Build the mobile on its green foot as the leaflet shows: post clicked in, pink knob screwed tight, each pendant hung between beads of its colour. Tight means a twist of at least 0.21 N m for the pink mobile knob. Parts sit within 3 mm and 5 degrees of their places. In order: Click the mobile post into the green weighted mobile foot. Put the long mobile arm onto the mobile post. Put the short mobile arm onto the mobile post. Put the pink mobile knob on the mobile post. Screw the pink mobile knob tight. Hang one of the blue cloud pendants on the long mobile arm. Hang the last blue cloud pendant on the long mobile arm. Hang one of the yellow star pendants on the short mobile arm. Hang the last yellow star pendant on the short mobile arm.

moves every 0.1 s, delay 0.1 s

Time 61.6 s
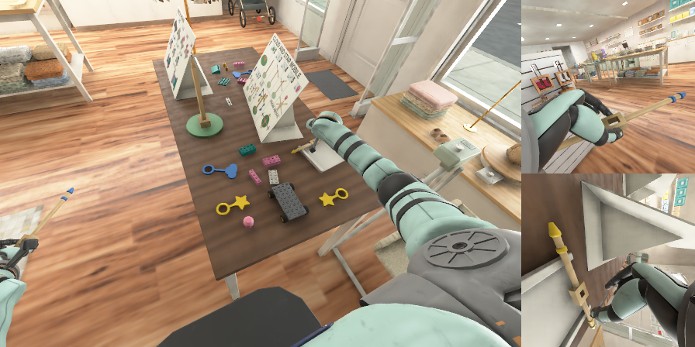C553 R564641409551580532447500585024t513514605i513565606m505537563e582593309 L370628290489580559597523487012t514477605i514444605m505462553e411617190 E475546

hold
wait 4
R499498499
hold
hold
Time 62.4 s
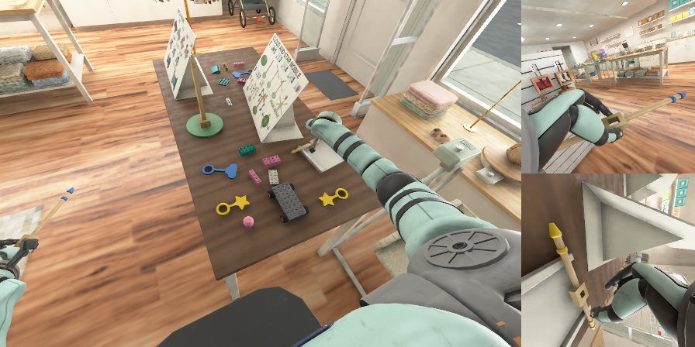C553 R564642409551580532447500585024t513514605i513565606m505537563e582593309 L370628290489580559597523487012t514477605i514444605m505462553e411617190 E475546

R500503499 Lt503487496i500512496
R500509498
R500514498
R500516498501501500500
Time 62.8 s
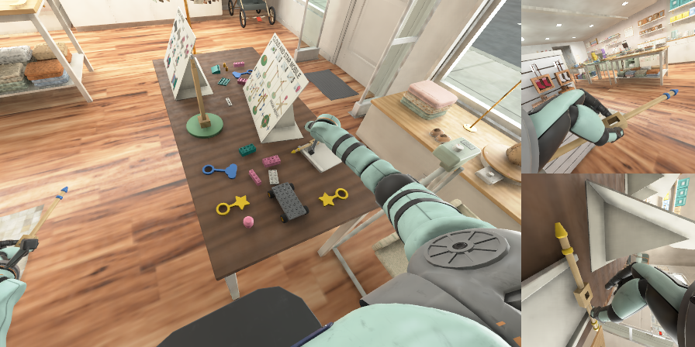C553 R564646409551580532447500585024t513514605i513565606m505537563e580594309 L370628290489580559597523487011t516477604i512444605m505462553e411617190 E475546

R499514498 Lt500487497i502511497
R500510498
R500507499
R500504499
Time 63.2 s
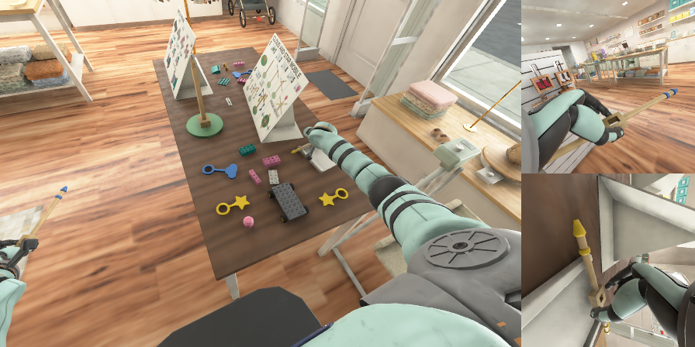C553 R564652409551580532448499585024t513514605i513565606m505537563e578596309 L370628290489580559597523487011t515477605i513444605m505462553e411617190 E475546

R500501499 Lt499487496
hold
hold
hold
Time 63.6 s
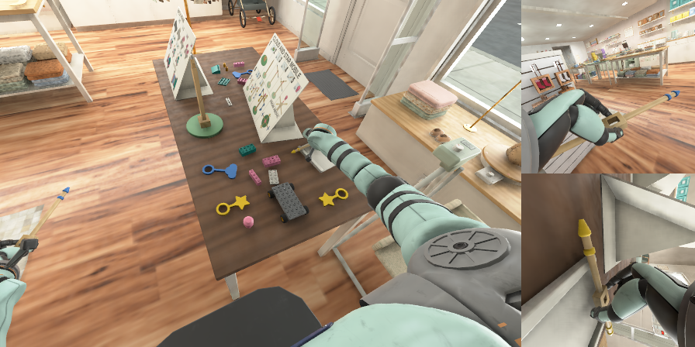C553 R564652409551580532448499585024t513514605i513565606m505537563e577596309 L370628290489580559597523487011t514477604i513444605m505462553e411617190 E475546

Rt500507500i500495500
hold
Rt500507500i500494500
Rt500506500i500494500
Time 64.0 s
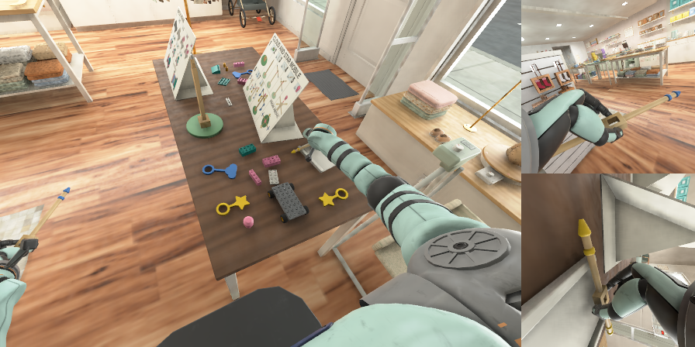C553 R564652409551580532448499585016t513520605i513560606m505537563e577596309 L370628290489580559597523487011t514477604i513444605m505462553e411617190 E475546

Rt500506500i500494500
Rt500503500i500496500
Rt501505498i501494498m500500499
Rt501510497i501489497m500500497
Rt501514495i502486495
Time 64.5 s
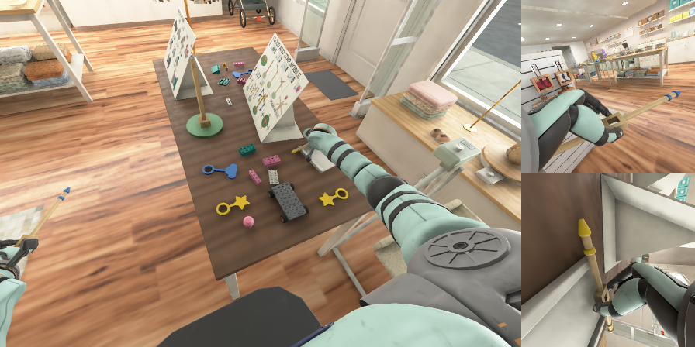C553 R564652409551580532448499585012t513522605i513557605m505537562e577596309 L370628290489580559597523487011t514477604i513444605m505462553e411617190 E475546

Ri502487496m500500497 Lt499487497i502512497
Rt501515496i502486496m500500497
hold
Rm500500497
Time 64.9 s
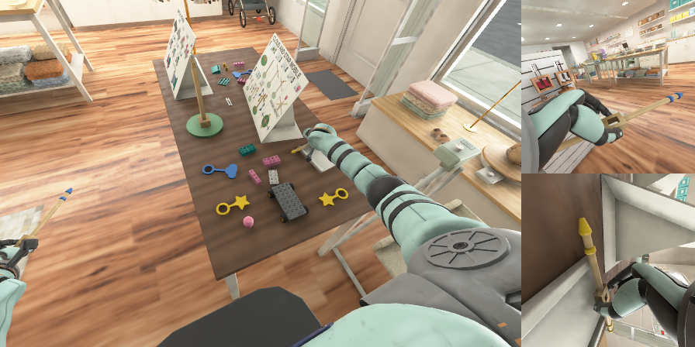C553 R564652409551580532448499585011t513523604i513556605m505537558e577596309 L370628290489580559597523487011t512477605i513443605m505462553e411617190 E475546

hold
hold
R500496499t501514496m500500498 L505491501500503500500
R500495499 L511481503499506499500
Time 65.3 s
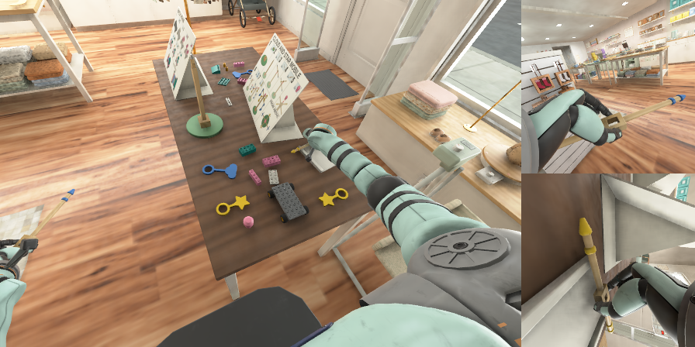C553 R564652409551580532448499585011t513523605i513557605m505537555e577596309 L371627290490580559596523485011t512477605i513443605m505462553e411616190 E475546

R500493499 L518469506499510498500
R500489499m500501498 L525458509499514498500e482491510
R500485499 L529452511499516498500e478489516
R500482498 L531449511498517497500e477488524
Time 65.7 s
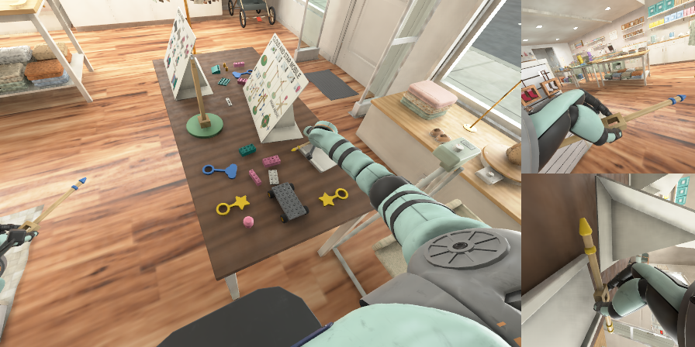C553 R564649409551580532448499585011t513523605i513557605m505538553e578596309 L380613294501581558593520470011t512477605i513443605m505462553e407615192 E475546

R500477496 L532448511498518497500e477487531
R499475492 L533447512499518497500t502487496e476483537
R496479481 L532447512498517497500e475478541
R493482468 L532447512498517497500e474471543
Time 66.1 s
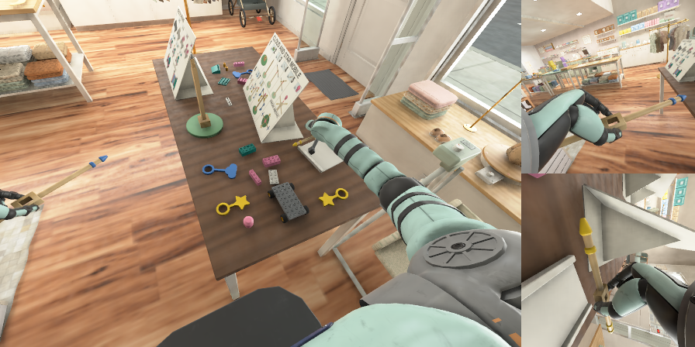C553 R563639404551580532448499585011t513523605i513557605m505538553e585595305 L397588300521583552581515444011t512476604i513443605m505462553e394606209 E475546

R490488455 L531449511499517497500e475466541
R489492446 L528453509499516498500e478465536
R488494441 L521464507499512498500e485470528
R487495441 L513476505499508498500e492480518
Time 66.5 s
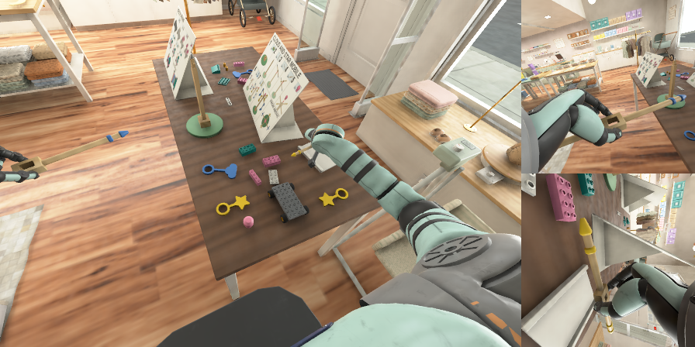C553 R558635382551580533448499585011t513523605i513557605m505538553e595601291 L409569304534583544567512427011t512476604i513443605m505462553e385592224 E475546

R488495444 L507487502
R489495450 L502495499500502499500
R492497462
R495498475 Lt503488496
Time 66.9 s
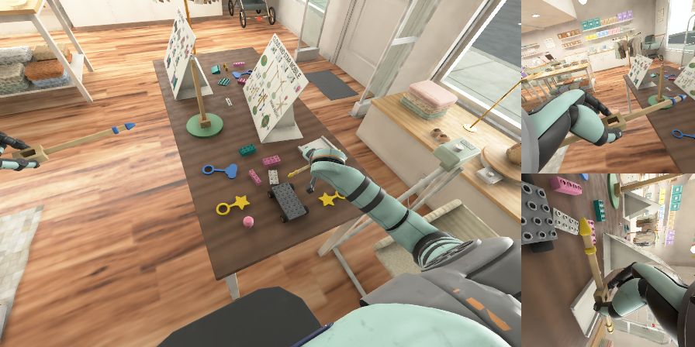C553 R553633361551580533448498585011t513523605i513557605m505538553e598607279 L411566305537583542564510424011t512476604i513443605m505462553e384589227 E475546

R497499487
hold
hold
hold
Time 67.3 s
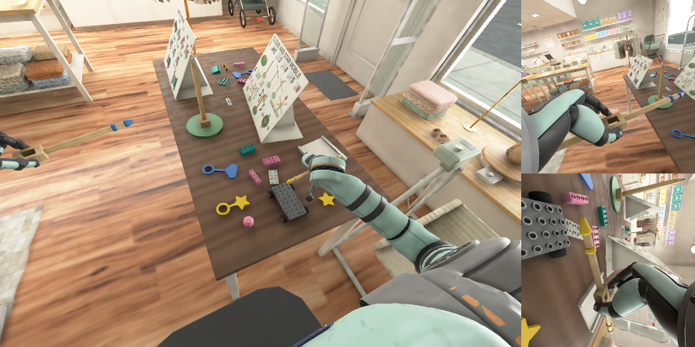C553 R552634358551580532448499585011t513523605i513557605m505538553e598608277 L411567305537583542564510424011t514476604i513443605m505462553e384589227 E475546

R500498499
R500495499 L500495499e494490495
R500489499e495497497 L501489499e487475487
R500484499e492493494 L501484498e488466484
R500480498e492488493 L500479497501500500500e491463483
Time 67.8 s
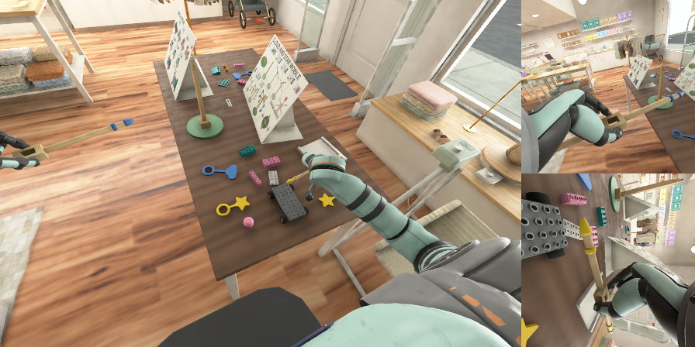C553 R552633359551580532448499585011t513523605i513557605m505538553e596608276 L411566306537583542564510424011t514476604i513443605m505462553e379582223 E475546

R500476498e492485494 L501476497e492460485
R501473499e492485495 L501473498e493458488
R501474500e492484496 L500474499500500500500t500488497e495462491
R500478500e494483497 L500477500e498469493
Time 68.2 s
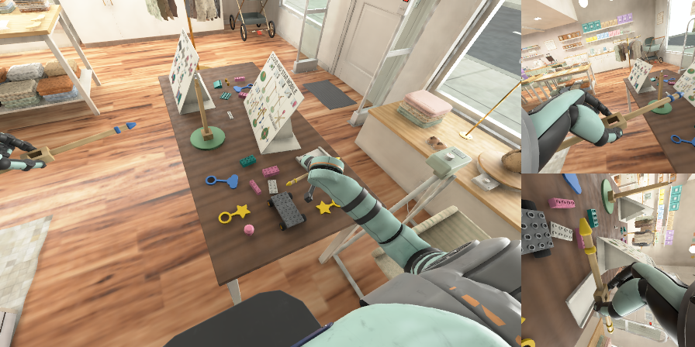C551 R550632364551580532448499585011t513523605i513557605m505538553e590612279 L409565310537582543564511424011t514476604i513443605m505462553e374574222 E475546

R499480500e495483497 L500479500e499472494
R500479499e495483497 L500479499e499472494
R501479499e496482496 L500480498e500474494
R501480499e496482496 L500480498e500474495
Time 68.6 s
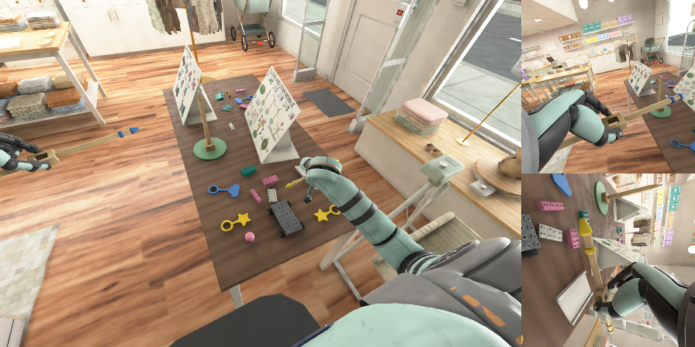C549 R548633367551580532448499585011t513523605i513557605m505538553e586614281 L407566313537582543564511424011t513477604i513443605m505462553e372571222 E475546

R500479499e496482497 L501478499e500472496
R500480499e496482497 L501480500e500474496
R500480499e496482497 L500480500e500475496
R500479499e496482497 L500479499e500474496
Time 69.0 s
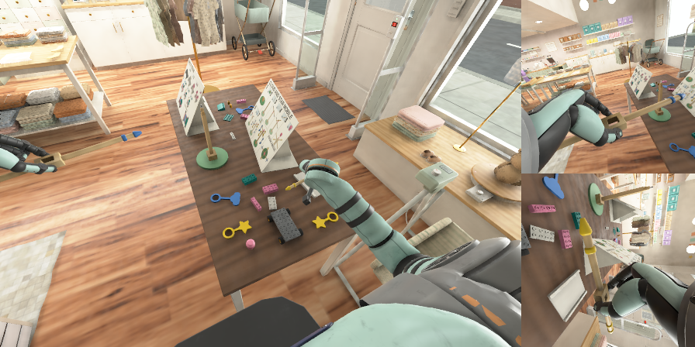C548 R547634370551580532448499585011t513523605i513557605m505538553e584616283 L406567316537582543564511424011t513477604i513443605m505462553e371570223 E475546

R501479499e496482497 L500479499e500474496
R501480499e496482497 L500480499e500475497
R500480499e496482497 L500480499e500475497
R500481499e495482497 L501480499e500475497
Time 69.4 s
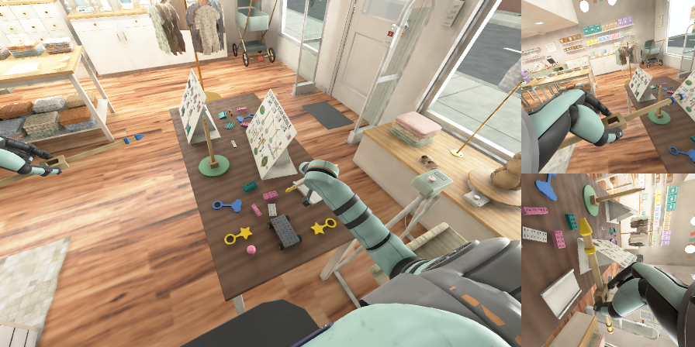C547 R546635372551580532448499585011t513523605i513557605m505538553e581618283 L405568318537582543564511424011t513477604i513443605m505462553e370568224 E475546

R500480499e494482497 L501479499e499473497
R501480499e494483497 L501480499e499472497
R501482499t500514496e494484496 L500482499e499474497
R500486499e494484495 L500487499e499478496
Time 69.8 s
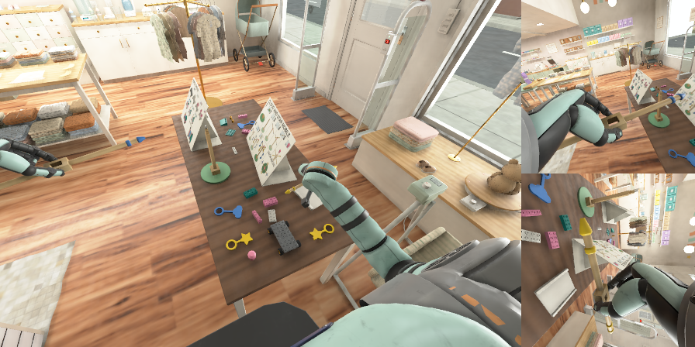C546 R545636373551580532448499585011t513523605i513557605m505538553e577618283 L404569319537582543564511424011t513477604i513443605m505462553e369564223 E475546

R500492499e494491496 L500492499e499484497
Re495498497 Le499492499
hold
hold
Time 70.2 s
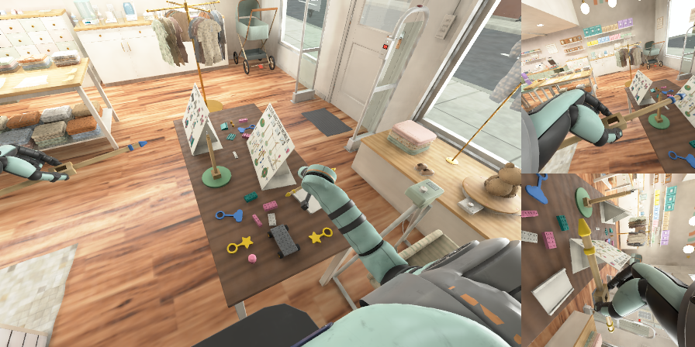C546 R545638373551580532448499585011t512523604i513557605m505538553e575621282 L404571320537582543564511424011t513477604i513443605m505462553e368564222 E475546

hold
hold
L501497498500500500500 B499502499
B497510494
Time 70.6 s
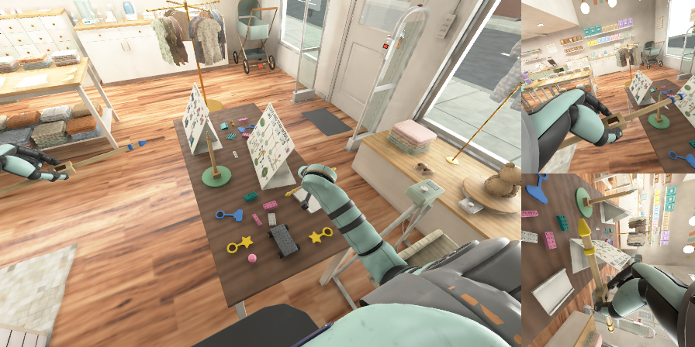C546 R545638373551580532448499585011t512523604i513557605m505538553e575621281 L404571320537582543564511424011t513477604i513443605m505462553e368564222 E475546

B493522486
B489534479
B486544473
B484551468
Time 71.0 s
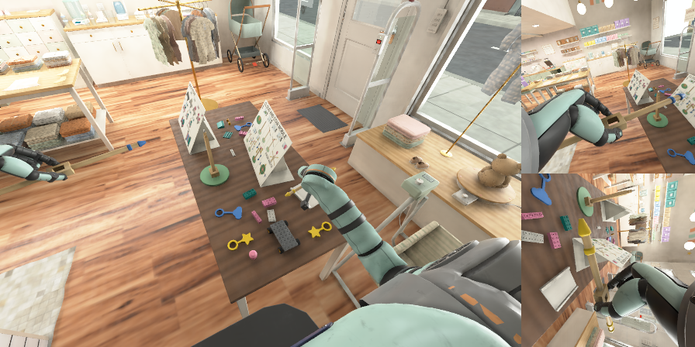C547 R544638372551580532448499585011t512523604i513557605m505538553e571621276 L403571319536583543564511424011t513477604i513443605m505462553e363563218 E475546

B483556465
B483557465
L502499503 B483555466
B484550468
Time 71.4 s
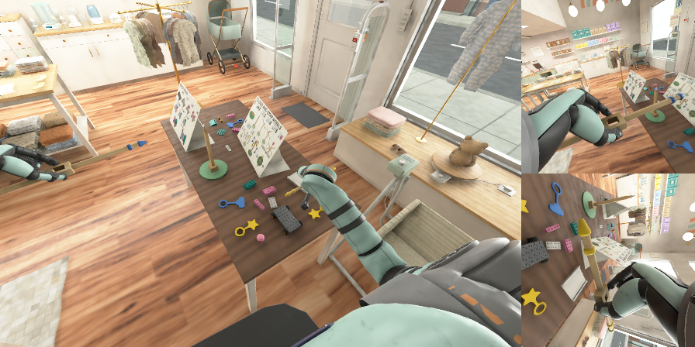C546 R545637374551580532448499585011t512523604i513557605m505538553e574621280 L404571320537582543564511424011t513477604i513443605m505462553e366564223 E475546

B487542473
B490532480
B493520488
B498509495
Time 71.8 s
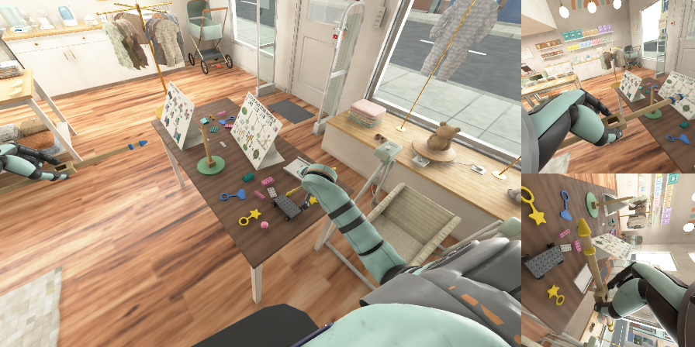C546 R546637374551579532448499585011t512523604i513557605m505538553e577621283 L405571320537582543564511424011t513477604i513443605m505462553e370564224 E475546

B503509495
B507518489
B512529482
B516540476
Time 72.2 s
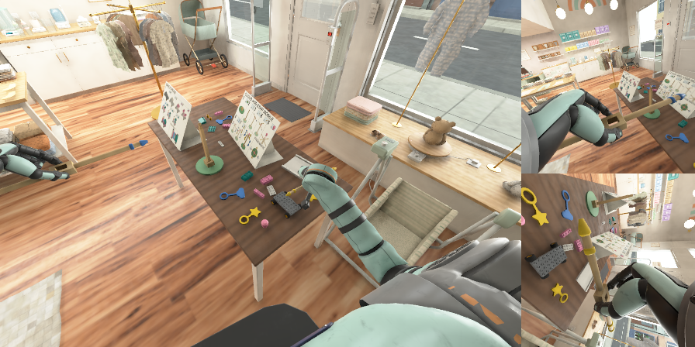C546 R544639373550580532448499585011t512523604i513557605m505538553e569621280 L403570320536583543564511424011t513477604i513443605m505462553e362564222 E475546

B519549471
L490501496500500499500 B522554467
B523556466
B522556466
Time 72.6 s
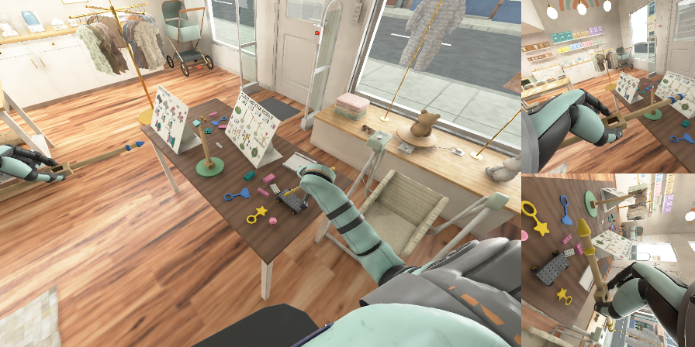C546 R545637374551579532448499585011t512523604i513557605m505538553e573621282 L403571320537582543565511424011t513477604i513443605m505462553e366564225 E475546

B521553468
B519546471
B516538477
B511529483
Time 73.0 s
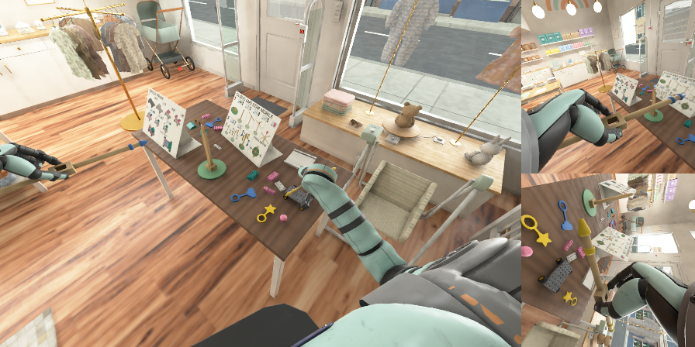C546 R546638373551580532448499585011t512523604i513557605m505538553e576621281 L404571320537582543564510424011t513477604i513443605m505462553e368564223 E475546

B506517490
B504507495
B508507494
B516514488
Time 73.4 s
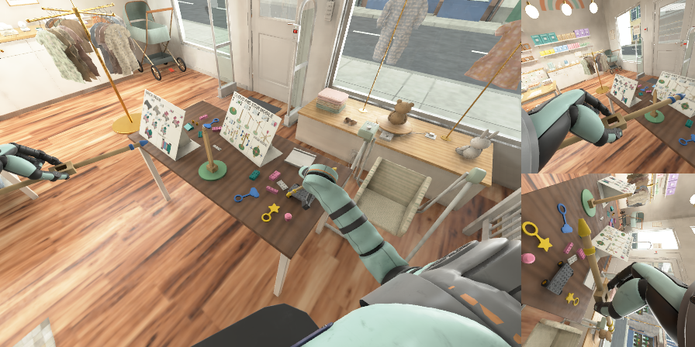C546 R547637373551579532448499585011t512523604i513557605m505538553e579621282 L405571320537582543564510424011t513477604i513443605m505462553e371564223 E475546

B526522481
B535529475
B541535470
B545539467
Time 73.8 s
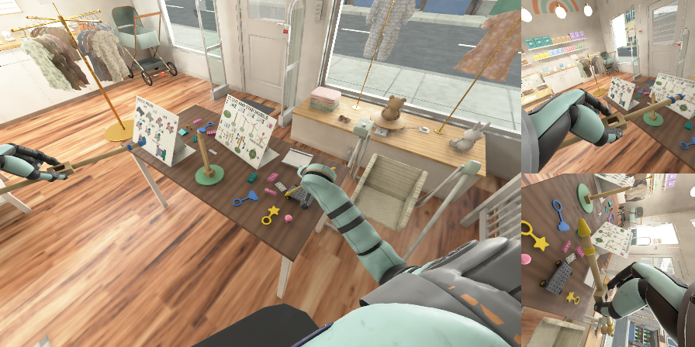C546 R543638374551580532448499585011t512523604i513557605m505538553e569621284 L402570320536583543564511424011t513477604i513443605m505462553e362564226 E475546

B546540466
B545538467
B542535469
B537531473
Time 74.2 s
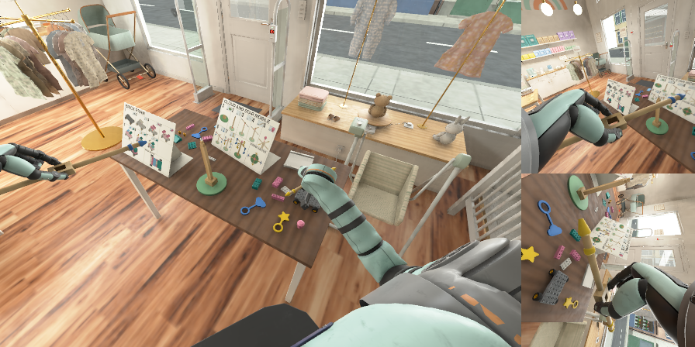C546 R546638373551580532448499585011t512523604i513557605m505538553e576621282 L404571320537582543564510424011t513477604i513443605m505462553e367564225 E475546

B529525479
B520518485
Rt502514496 B511510492
Lt502488497i501513496 B506505495
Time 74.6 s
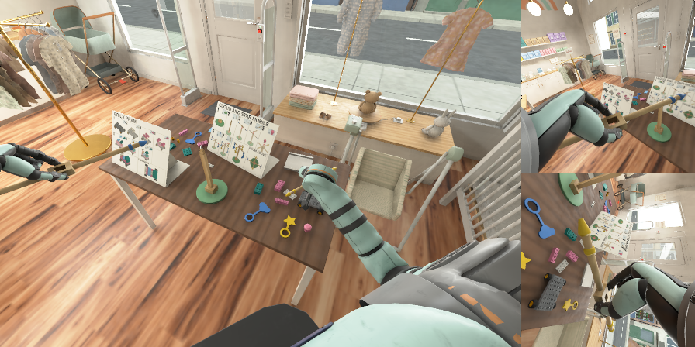C547 R546638372552580532448500585011t512523604i513557605m505538553e578621280 L405571319537582543564510424011t513477604i513443605m505462553e370563221 E475546

B511509491
B521517483
B530525475
B538531469
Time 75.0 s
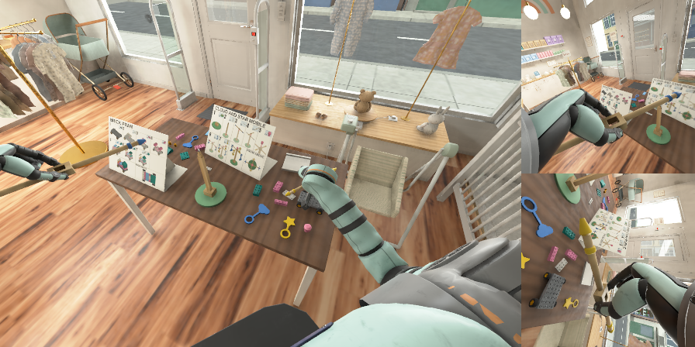C546 R543638374550580532448498585011t513523604i513557605m505538553e569621285 L403569320536583543564512424012t514477604i512444605m505462553e361564227 E475546

B544536465
B545537463
B544536463
B541533466
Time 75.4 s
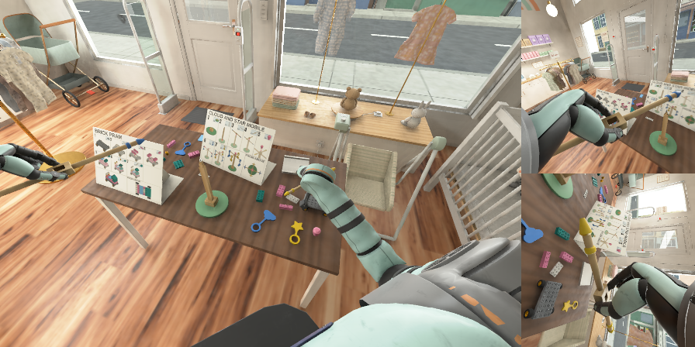C546 R546638373552579532448500585011t513523604i513557605m505538553e576621282 L404572320537582543564510424012t514477604i512444605m505462553e368564225 E475546

B533527472
B524520480
L506496497 B515512488
B507506495
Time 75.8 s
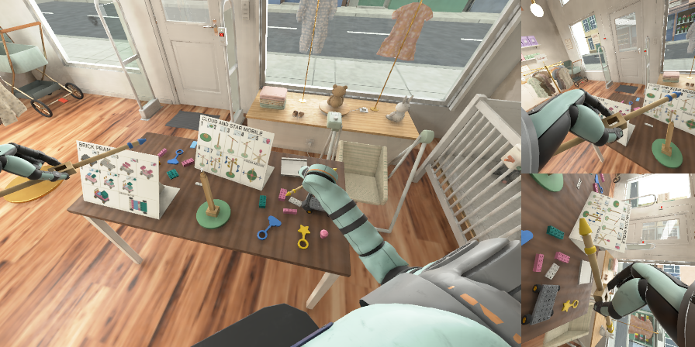C547 R546638372551580532448499585011t513523604i513557605m505538553e578621280 L405571319537583543564510424012t514477604i512444605m505462553e369563222 E475546

B508507493
Lt500487497 B518514486
B529522478
B537528471
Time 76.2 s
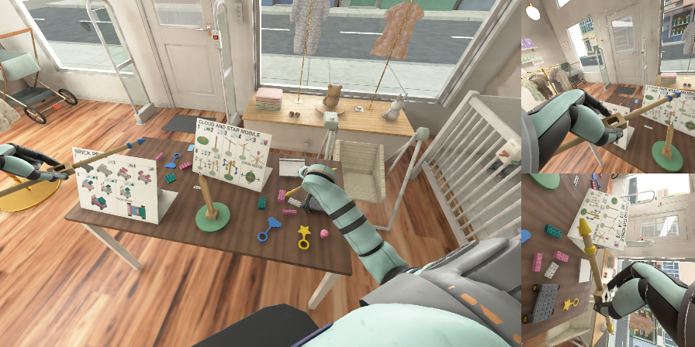C546 R543637374550580533448498585011t513523604i513557605m505538553e569621285 L403569320536583543564512424012t514477604i512444605m505462553e362564228 E475546

B543533466
B547536463
B548536462
B545534464
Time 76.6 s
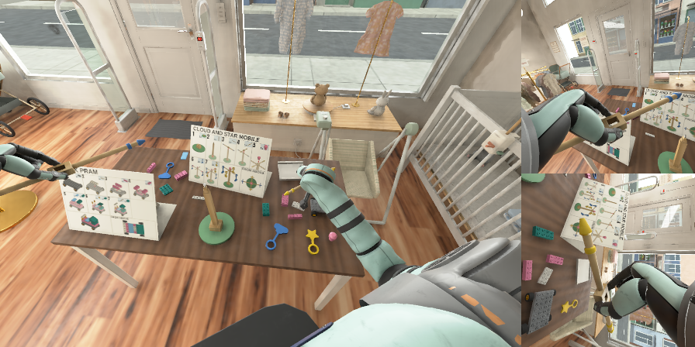C546 R546638373551580532448499585011t513523604i513557605m505538553e575621282 L404571320537582543564510424012t513477605i512444605m505462553e367564226 E475546

B540530469
B533524475
B523518482
B513510490
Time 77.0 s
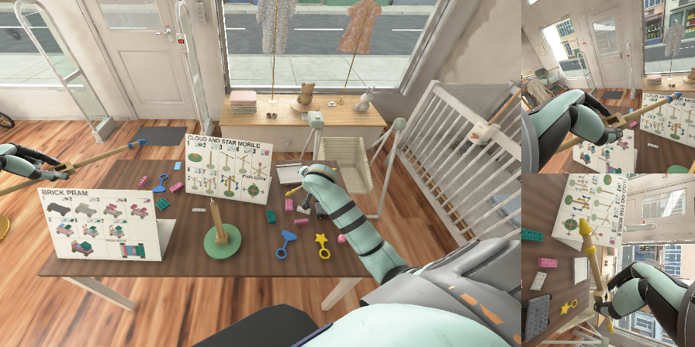C546 R546638373551580532448499585011t513523605i513557605m505538553e577621280 L405571319537583543564510424012t513477605i512444605m505462553e369563222 E475546

hold
hold
hold
hold
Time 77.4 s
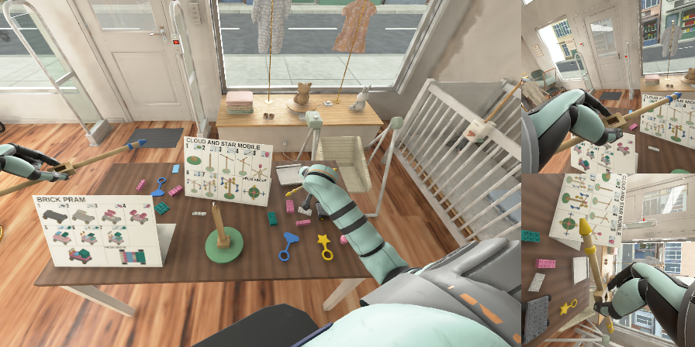C546 R546638373551580532448499585011t513523605i513557605m505538553e576621281 L405570319537583543564511424012t513477605i512444605m505462553e368563222 E475546

hold
hold
Lt499487496
hold
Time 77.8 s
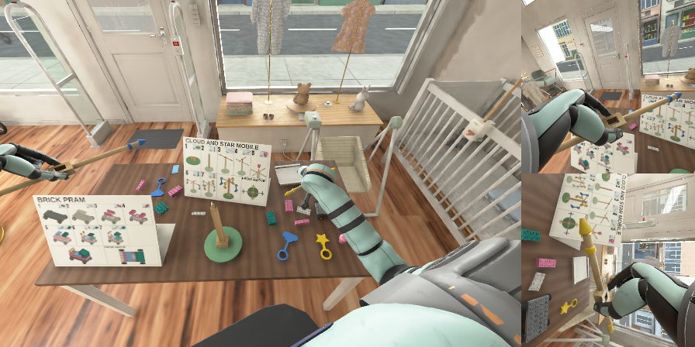C546 R545638373551580532448499585011t513523604i513557605m505538553e576621282 L404571320537583543564510424012t513477605i512444605m505462553e368564222 E475546

hold
hold
L507504502500502500500
L513512507500505499500t502487497
